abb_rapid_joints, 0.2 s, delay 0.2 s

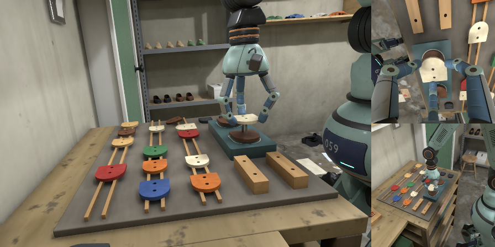R joints -7 9 129 1 35 45, 341 50 91, -1 2 -100, 78 -62 -2, 53, tips 0 -35 147, 30 17 146, -30 17 146. Torso joints 274. Base. Camera 525 537 229, -10 -96 -28, -99 12 -7
MoveAbsJ [-7.2,9.0,128.7,0.5,34.6,45.1], vmax, fine, tool0;
g_MoveTo 53.4;
Set_thumb [0.0,-34.9,146.5];
Set_index [30.5,16.9,146.4];
Set_middle [-29.7,17.2,146.3];
Set_torso [274.2];
Set_base [0.0,0.0,0.0];

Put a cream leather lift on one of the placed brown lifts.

MoveAbsJ [-7.1,10.5,129.1,0.6,32.7,45.0], vmax, fine, tool0;
g_MoveTo 38.8;
Set_thumb [0.0,-19.3,141.7];
Set_index [11.1,4.4,139.4];
Set_middle [-11.7,5.2,139.2];
Set_base [0.0,0.1,0.0];
